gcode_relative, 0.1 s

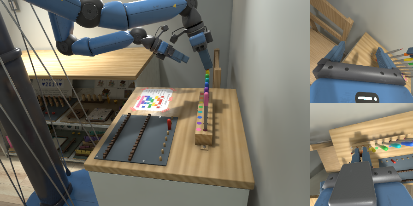R 666 137 985, 34 0 -94, -1 -100 0, 11. L 550 310 950, 82 18 -54, 38 -88 29, 94. Base. Camera 676 -674 1273, -24 85 -48, 97 22 -9

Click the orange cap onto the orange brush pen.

T1 G91 G1 X0.3 Y-0.3 Z-1.3 A0.0 B0.0 C0.0 S0.2
